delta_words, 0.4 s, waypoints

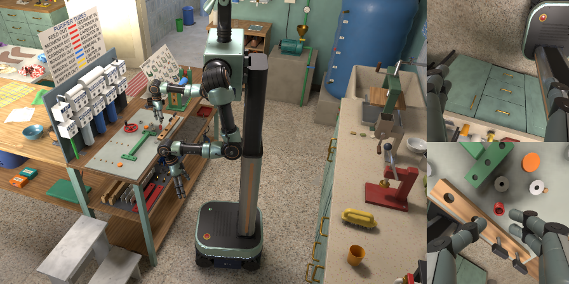R -352 1205 1755, 0 100 0, -48 0 88, 30, tips 0 -24 146, 12 23 147, -12 23 147. L -152 1216 1177, 35 92 -20, 13 16 98, 126, tips 0 75 145, 12 -74 147, -12 -74 147. Base. Camera 1293, -1 62 78, 100 1 0

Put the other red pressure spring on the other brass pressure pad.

R right 1 down 45 tipaway 0t500501500i500499500m500499500 L right 0 tipaway 0 B500500500
